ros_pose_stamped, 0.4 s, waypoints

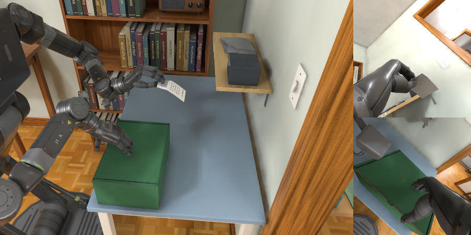R 389 -37 924, -8 7 -99, 97 22 -7, 90, tips 15 -5 124, 21 99 125, 4 99 125, -13 100 122, -28 99 105. L 538 148 1086, 98 -3 -21, -21 0 -98, 0, tips 15 -43 124, 21 -54 125, 4 -54 125, -13 -49 121, -28 -52 109. Base. Camera 653 -725 1623, -5 78 -62, 100 8 1
right_pose: {position: {x: 0.3890, y: -0.0373, z: 0.9236}, orientation: {x: -0.624, y: -0.779, z: 0.001, w: 0.054}}
right_gripper: {position: 0.0896}
right_thumb: {thumb_x: 0.0149, thumb_y: -0.0053, thumb_z: 0.1243}
right_index: {index_x: 0.0210, index_y: 0.0994, index_z: 0.1252}
right_middle: {middle_x: 0.0036, middle_y: 0.0993, middle_z: 0.1249}
right_ring: {ring_x: -0.0127, ring_y: 0.0996, ring_z: 0.1217}
right_little: {little_x: -0.0284, little_y: 0.0990, little_z: 0.1052}
left_pose: {position: {x: 0.5378, y: 0.1479, z: 1.0865}, orientation: {x: -0.542, y: 0.557, z: -0.451, w: 0.439}}
left_gripper: {position: 0.0000}
left_thumb: {thumb_x: 0.0147, thumb_y: -0.0434, thumb_z: 0.1240}
left_index: {index_x: 0.0208, index_y: -0.0540, index_z: 0.1249}
left_middle: {middle_x: 0.0042, middle_y: -0.0543, middle_z: 0.1249}
left_ring: {ring_x: -0.0126, ring_y: -0.0491, ring_z: 0.1211}
left_little: {little_x: -0.0276, little_y: -0.0515, little_z: 0.1092}
base: {forward: 0.0000, left: 0.0000, turn_left: 0.000}

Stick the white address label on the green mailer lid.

right_pose: {position: {x: 0.3889, y: -0.0374, z: 0.9236}, orientation: {x: -0.624, y: -0.779, z: 0.000, w: 0.054}}
right_gripper: {position: 0.0898}
right_thumb: {thumb_x: 0.0149, thumb_y: -0.0054, thumb_z: 0.1243}
right_index: {index_x: 0.0210, index_y: 0.0995, index_z: 0.1252}
right_middle: {middle_x: 0.0036, middle_y: 0.0994, middle_z: 0.1248}
right_ring: {ring_x: -0.0127, ring_y: 0.0995, ring_z: 0.1216}
right_little: {little_x: -0.0283, little_y: 0.0993, little_z: 0.1053}
left_pose: {position: {x: 0.5379, y: 0.1478, z: 1.0865}, orientation: {x: -0.542, y: 0.557, z: -0.452, w: 0.439}}
left_thumb: {thumb_x: 0.0158, thumb_y: -0.0572, thumb_z: 0.1186}
left_index: {index_x: 0.0203, index_y: -0.0461, index_z: 0.1218}
left_middle: {middle_x: 0.0042, middle_y: -0.0483, middle_z: 0.1229}
left_ring: {ring_x: -0.0116, ring_y: -0.0481, ring_z: 0.1211}
left_little: {little_x: -0.0275, little_y: -0.0522, little_z: 0.1092}
